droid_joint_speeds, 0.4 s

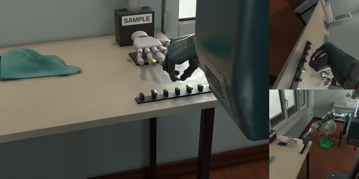R joints 71 42 -93 111 54 -35 -15, 511 24 62, 45 4 -89, 4 100 7, 4, tips 18 31 124, 20 54 126, 5 46 118, -9 33 67, -20 34 60. Torso joints 641. Base. Camera -444 300 534, 88 -15 -46, -17 -98 -2

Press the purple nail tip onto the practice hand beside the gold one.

[0.31, -0.45, 0.06, -0.82, 1.44, -0.21, -0.85, 1.00, 0.000, 0.000, 0.000, 0.000, 0.000, 0.000, 0.000, 0.000, 0.000, 0.000, 0.000, 0.000, 0.000, 0.000, 0.000, 0.000, 0.000, 0.000, 0.000]
